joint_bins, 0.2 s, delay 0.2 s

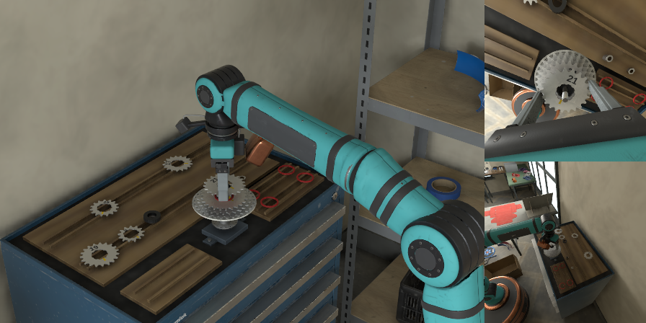R joints 30 8 76 0 95 135, 644 -343 128, 0 0 -100, 26 -97 0, 86. Camera 216 1048 1073, 23 -82 -52, -96 -26 -1

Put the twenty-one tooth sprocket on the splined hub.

128 127 131 128 126 128 177
